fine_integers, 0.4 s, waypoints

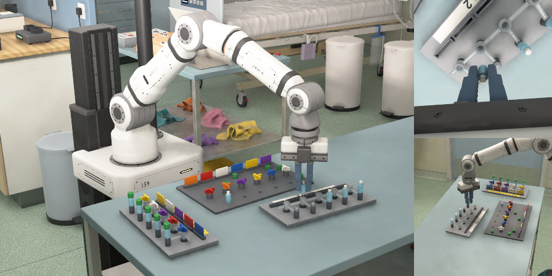R 703 79 942, 1 0 -100, 76 65 0, 13. Base. Camera 1713 -1031 1604, -74 59 -34, 63 77 -3
70280,7855,94206,13071,28500,0,1309,0,0,0

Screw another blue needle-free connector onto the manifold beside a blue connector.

72756,8583,92845,7982,30289,-41,9,57,0,0
